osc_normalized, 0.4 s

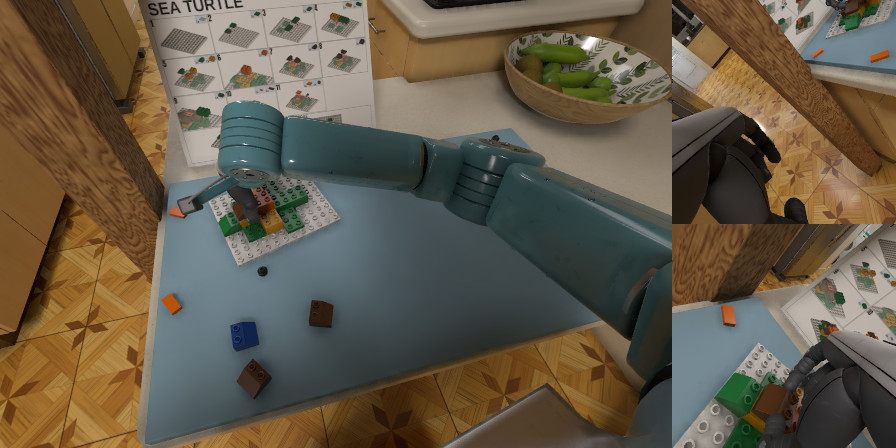R 588 -36 56, -2 1 -100, 99 10 -2, 16, tips 17 25 107, 18 67 108, 7 45 63. L 428 383 135, 0 0 -100, -91 42 0, 26, tips 16 -18 106, 16 -75 107, 6 -44 74. Base. Head -24 52. Camera 199 -30 471, 56 -25 -79, -41 -91 0

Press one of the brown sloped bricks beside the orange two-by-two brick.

[-0.004, -0.005, -0.017, 0.007, 0.009, 0.015, 0.99, 0.000, 0.000, 0.000, 0.000, 0.000, 0.000, 0.000, 0.000, 0.000, 0.000, 0.000, 0.000, 0.000, 0.000, 0.000, 0.44, 0.000, 0.000, 0.000, 0.000, 0.000, 0.000, 0.000, 0.000, 0.000, 0.000, 0.000, 0.000, 0.000, 0.000]
